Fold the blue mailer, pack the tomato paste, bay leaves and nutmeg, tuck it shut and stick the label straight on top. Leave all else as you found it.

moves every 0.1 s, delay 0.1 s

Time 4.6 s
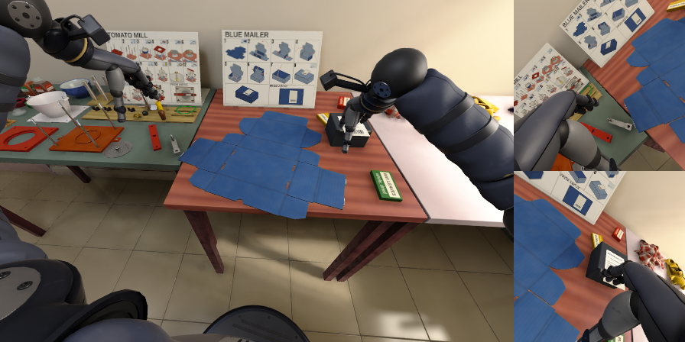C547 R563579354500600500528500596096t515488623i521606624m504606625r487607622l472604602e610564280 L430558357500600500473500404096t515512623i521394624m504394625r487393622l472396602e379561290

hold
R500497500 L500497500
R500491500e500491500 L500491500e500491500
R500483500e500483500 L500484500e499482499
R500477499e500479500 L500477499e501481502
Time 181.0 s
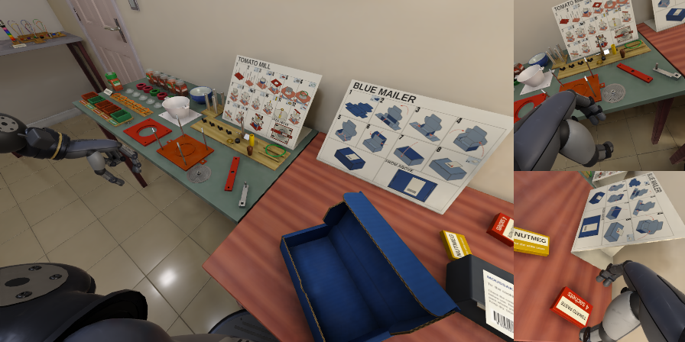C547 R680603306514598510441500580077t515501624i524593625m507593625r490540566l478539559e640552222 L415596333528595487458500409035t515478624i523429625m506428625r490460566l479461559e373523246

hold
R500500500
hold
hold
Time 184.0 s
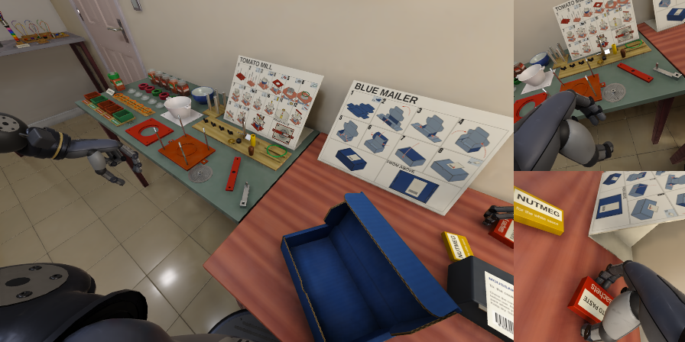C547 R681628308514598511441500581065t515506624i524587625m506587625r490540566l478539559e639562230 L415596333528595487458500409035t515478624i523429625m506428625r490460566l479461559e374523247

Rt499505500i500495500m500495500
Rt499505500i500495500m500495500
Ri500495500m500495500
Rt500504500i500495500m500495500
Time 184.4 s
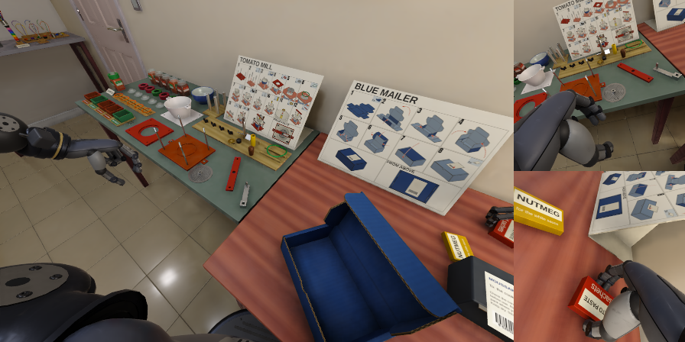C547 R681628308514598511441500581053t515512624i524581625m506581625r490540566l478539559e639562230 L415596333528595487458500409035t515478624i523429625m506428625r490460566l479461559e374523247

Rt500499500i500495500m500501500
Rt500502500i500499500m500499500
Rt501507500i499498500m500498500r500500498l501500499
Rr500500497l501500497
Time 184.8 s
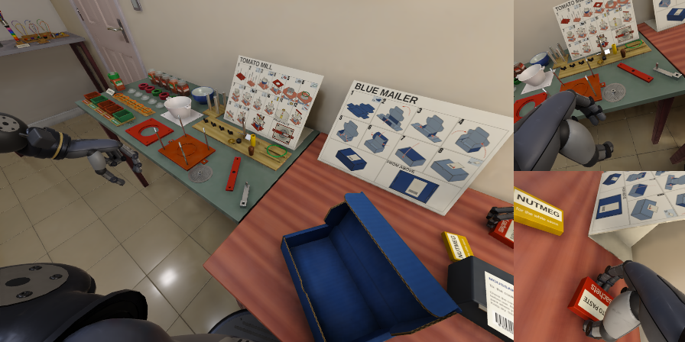C547 R681628308514598511441500581052t515512624i524578626m506579625r490540566l478539559e639562230 L415596334528595487458500409035t515478624i523429625m506428625r490460566l479461559e374523247

Rm500497499
Ri500497499m500496499r500500497
Rt500506499r500500497l500500498
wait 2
R499486500i500497500r500501498l500501498
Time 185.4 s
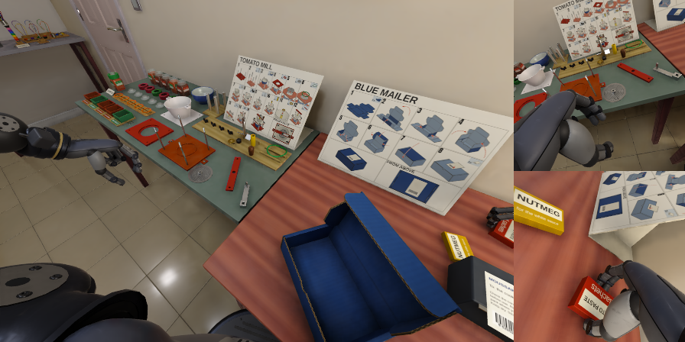C547 R681628308514598511441500581050t515513624i524579625m507579625r490540561l479539555e639562230 L415596333528595487458500409035t515478624i523429625m506428625r490460566l479461559e374523247

R499471500e503486494
R500460500e502482493
R500457500e501484494
R500462500
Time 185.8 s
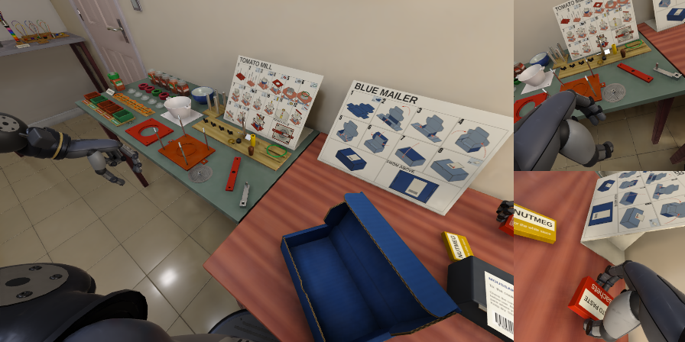C547 R681617308514598511441500580050t515513624i524579625m507579625r490541559l479540553e640557228 L415596334528595487458500409035t515478624i523429625m506428625r490460566l479461559e373523247

R500470500
R500483500
hold
hold
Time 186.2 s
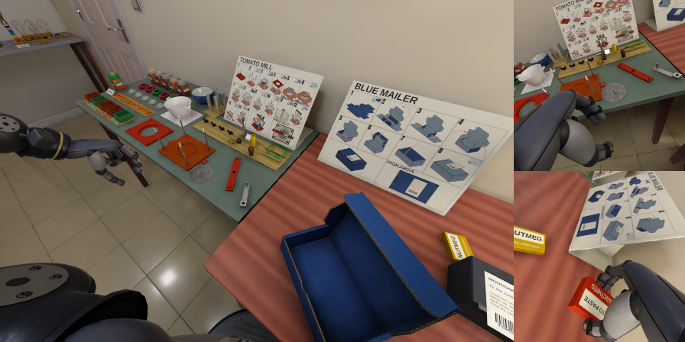C547 R681604308514598511441500581050t515513624i524579625m507579625r490541559l479540553e640553227 L415596333528595487458500409035t515478624i523429625m506428625r490460566l479461559e374523247

hold
hold
B499500499
B494500492
B483500479
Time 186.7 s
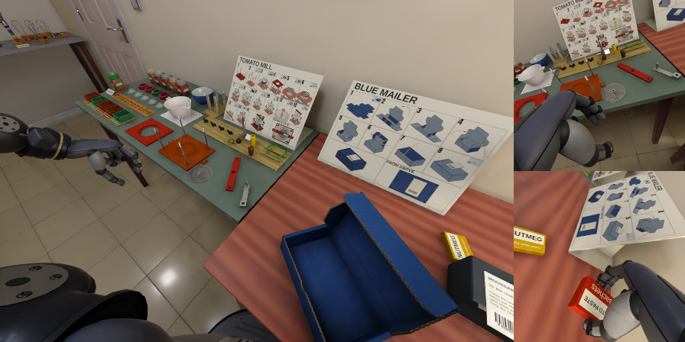C547 R681605308514598511441500580050t515513624i524579625m507579625r490541559l479540553e640553227 L415597333528595487458500409035t515478624i523429625m506428625r490460566l479461559e373523246

R501499497 B471501465
R501497494 L501498496 B460502453
L501498497 B452502443
R500498497 B446503437
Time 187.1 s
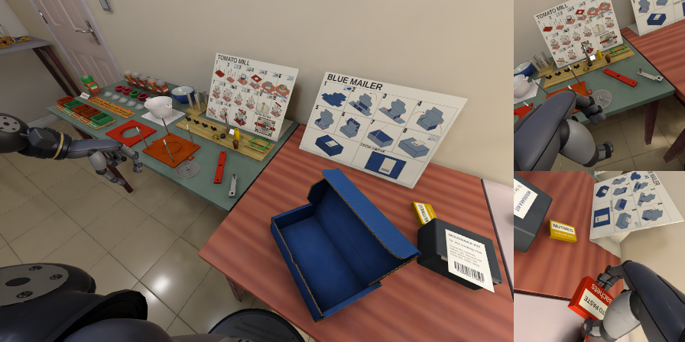C547 R681605308514598510441500581050t515513624i524579625m507579625r490541559l479540553e640553232 L416596334528595487458500409035t515478624i523429625m506428625r490460566l479461559e373523246

R499499499 B443503432
R499499499500501500500 B442503430
B445503433
B450503438
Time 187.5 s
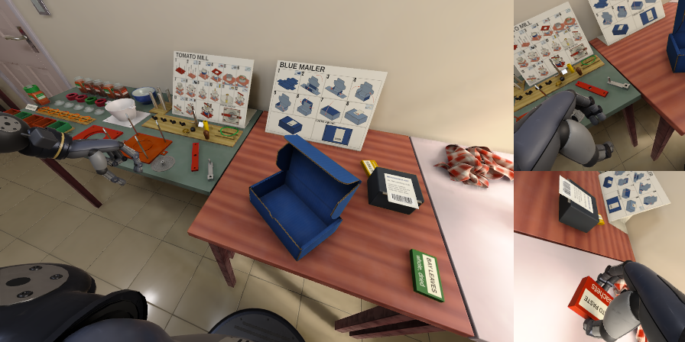C547 R681604308514598510441500581050t515513624i524579625m507579625r490541559l479540553e640553233 L416596334528595487458500409035t515478624i523429625m506428625r490460566l479461559e373523247

B457502448
B467502460
R499501503 B478501474
R500501504 L499501502 B490501488
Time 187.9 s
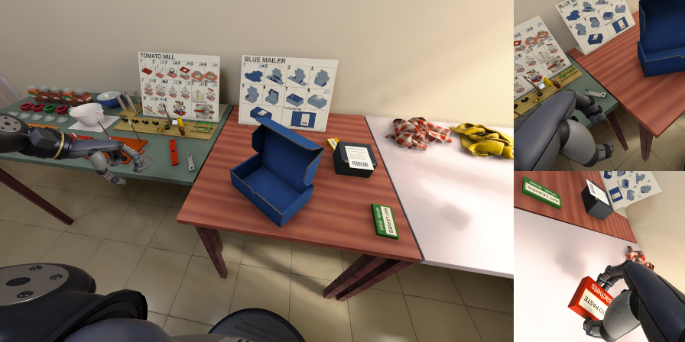C546 R681604308514598511441499581050t515513624i524579625m507578625r490541559l479540553e641553230 L416596334528595487458500409035t515478624i523429625m506428625r490460566l479461559e374523248

R499501505499499500500
R499501504
L500501501
hold
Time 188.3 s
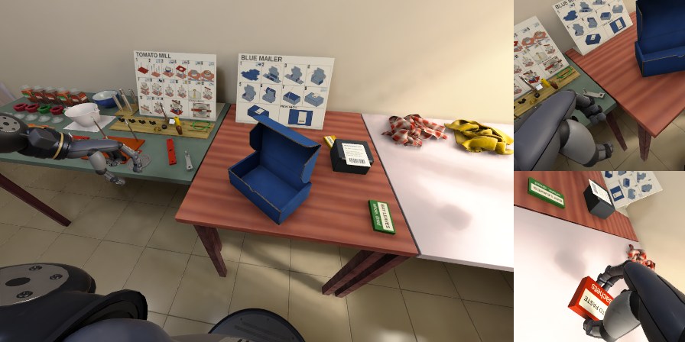C547 R681605308514599510441500581050t515513624i524578625m507578625r490541559l479540553e640553226 L415597333528595487458500409035t515478624i523429625m506428625r490460566l479461559e374523246

hold
hold
hold
hold
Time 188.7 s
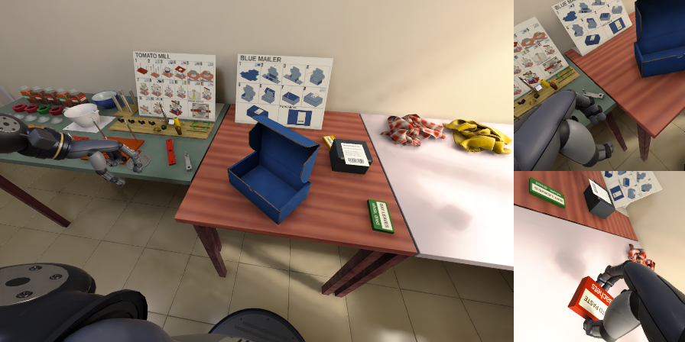C547 R681604308514599510441500581050t515513624i524578625m507578625r490541559l479540553e640553227 L415596334528595487458500409035t515478624i523429625m506428625r490460566l479461559e373523247

hold
R486500499500503500500 B500500500
R470500499501507500500
R458500497501509500500
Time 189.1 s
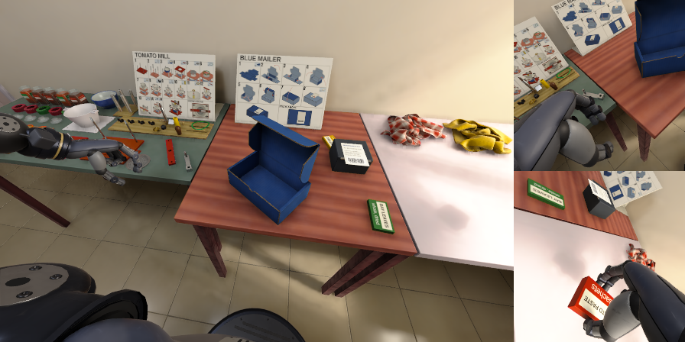C547 R676605308514599510443500582050t515513624i524578625m507578625r490541559l479540553e640553224 L415596333528595487458500409035t515478624i523429625m506428625r490460566l479461559e373523246

R450499497501510500500
R447500498502511500500
R448500499502511500500
R448500499501510501500
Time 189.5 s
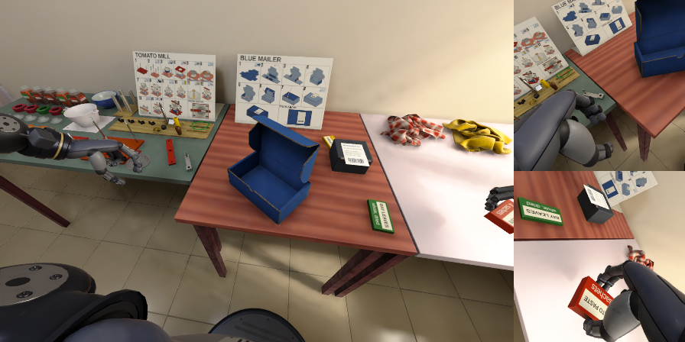C547 R655605307517598509458499591050t515513624i524578625m507578625r490541559l479540553e640554207 L415596334528595487458500409035t515478624i523429625m506428625r490460566l479461559e374523247

R447500498501511501500
R448501498501511501500
R448501498501511501500
R448501498501511501500
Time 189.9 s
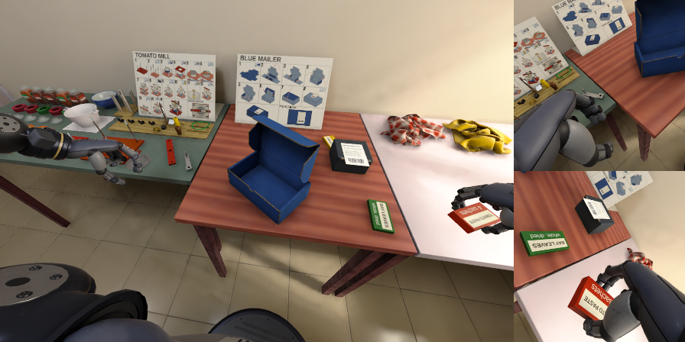C547 R633605306518598508473497596050t515513624i524578625m507578625r490541559l479540553e639554201 L415596334528595487458500409035t515478624i523429625m506428625r490460566l479461559e374523247

R449501498501511500500
R449500498501511500500
R449500499501511500500e503495527 Le500500500
R450500501501511500500
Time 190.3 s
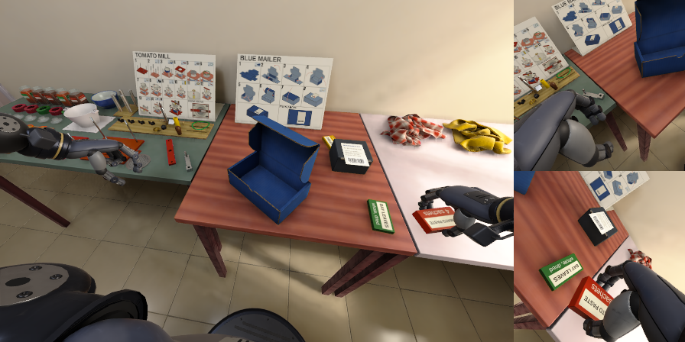C547 R610605305519598507489495599050t515513624i524578625m507578625r490541559l479540553e640554205 L415596334528595487458500409035t515478624i523429625m506428625r490460566l479461559e374523247

R451500503501511500500
R450501504501512501500
R451501505501512501500e491494566
R451500505501511500500e483493572
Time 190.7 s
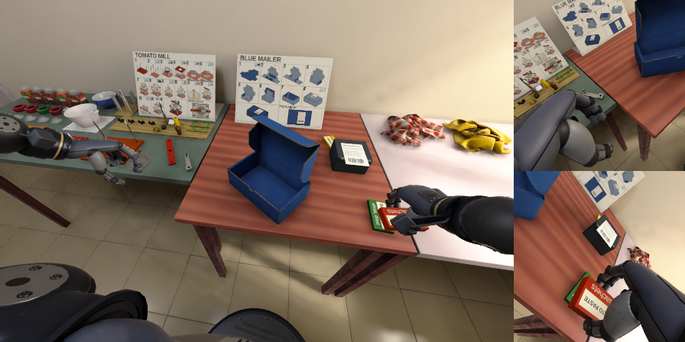C547 R588605306520598506506493600050t515513624i524578625m507578625r490541559l479540553e640552225 L415596334528595487458500409035t515478624i523429625m506428625r490460566l479461559e373523247

R451498504501511500500e476495573
R450496500501511500500e468496572
R449495495501511500500e460497570
R448495491501511500500e451491567
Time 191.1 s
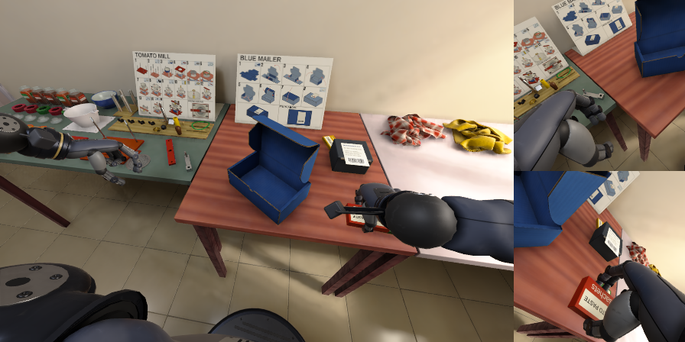C547 R566604307521598504523491597050t515513624i524578625m507578625r490541559l479540553e630549256 L415596333528595487458500409035t515478624i523429625m506428625r490460566l479461559e373523247

R447495488501511500500e438479563
R447494487501511500500e430468554
R447494489500511500500e425463542
R448495496500511500500e425465530
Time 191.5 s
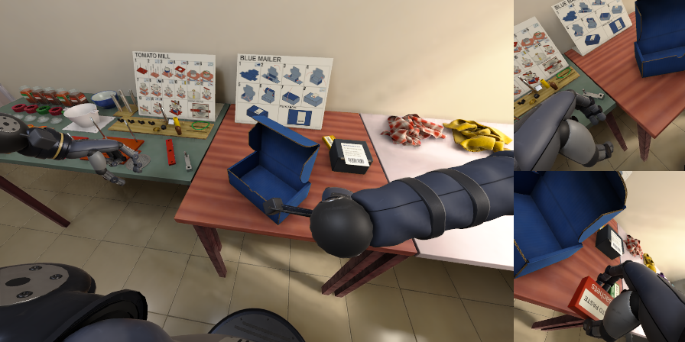C547 R543602302522598502538489592050t515513624i524578625m507578625r490541559l479540553e605541284 L415597333528595487458500409035t515478624i523429625m506428625r490460566l479461559e374523247

R450497504501512500500e428468519
R455499517501512500500
R459500528501511500500e457514513
R462502533501510501500e463521511
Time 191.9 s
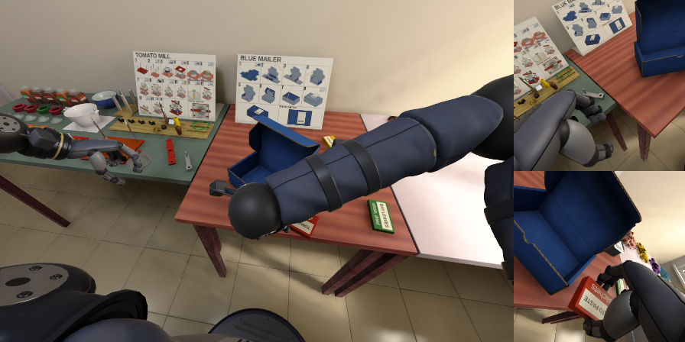C547 R522601307523597499554488583050t515513624i524578625m507578625r490541559l479540553e574529294 L416597334528595487458500409035t515478624i523429625m506428625r490460566l479461559e374523247

R464503536502510501500e463519508
R467503538502510500500e464522506
R472504540501509500500e469522504
R488506544501506501500e483521503
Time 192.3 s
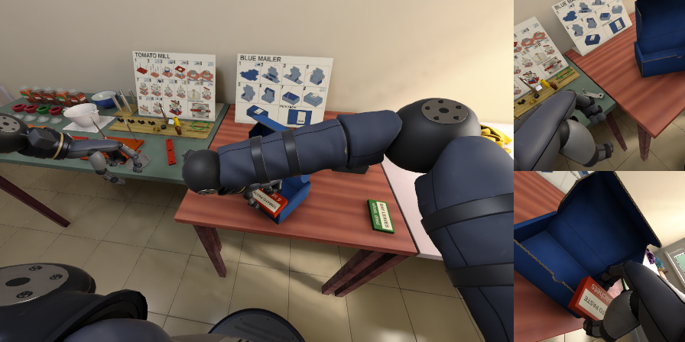C547 R506602322523597497567487573050t515513624i524578625m507578625r490541559l479540553e558539298 L416596334528595487458500409035t515478624i523429625m506428625r490460566l479461559e374523247

R504510547t499507499r499501499e498523503
R514517546500500502500e507528503
R518523540497500504500e512527502
R514531526495500506500e513532500
